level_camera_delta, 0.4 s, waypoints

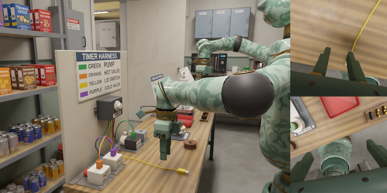R 305 183 1138, 0 100 0, 52 0 86, 110. L 67 326 660, 0 100 -2, 36 2 93, 34. Camera 1192, 0 20 98, 100 0 0

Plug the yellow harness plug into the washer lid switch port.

R500500500500500500500 L555527524480500447500
